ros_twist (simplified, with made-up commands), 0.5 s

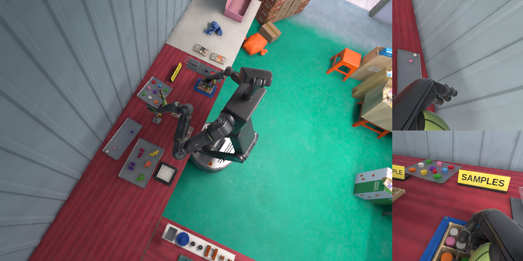R 330 -179 38, -6 56 -82, 98 17 4, 14, tips 17 26 107, 17 68 108, 6 43 74, -10 40 66, -22 39 59. L 478 325 424, 93 -33 -17, -23 -88 42, 96, tips 15 12 123, 21 -106 124, 4 -106 125, -13 -107 122, -28 -104 102. Base. Camera 52 843 1761, 7 -35 -93, -82 -55 14

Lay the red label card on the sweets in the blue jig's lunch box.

right_twist: {linear: {x: 0.011, y: -0.102, z: 0.008}, angular: {x: -0.22, y: -0.03, z: 0.01}}
right_gripper: {position: 0.026}
right_thumb: {thumb_x: -0.002, thumb_y: -0.015, thumb_z: 0.000}
right_index: {index_x: -0.002, index_y: 0.015, index_z: -0.001}
right_middle: {middle_x: 0.000, middle_y: 0.000, middle_z: 0.000}
right_ring: {ring_x: 0.000, ring_y: 0.000, ring_z: 0.000}
right_little: {little_x: 0.000, little_y: 0.000, little_z: 0.000}
left_twist: {linear: {x: 0.000, y: 0.000, z: 0.000}, angular: {x: 0.00, y: 0.00, z: 0.00}}
left_gripper: {position: 0.096}
left_thumb: {thumb_x: 0.000, thumb_y: 0.000, thumb_z: 0.000}
left_index: {index_x: 0.000, index_y: 0.000, index_z: 0.000}
left_middle: {middle_x: 0.000, middle_y: 0.000, middle_z: 0.000}
left_ring: {ring_x: 0.000, ring_y: 0.000, ring_z: 0.000}
left_little: {little_x: 0.000, little_y: 0.000, little_z: 0.000}
cmd_vel: {linear: {x: 0.000, y: 0.000}, angular: {z: 0.000}}
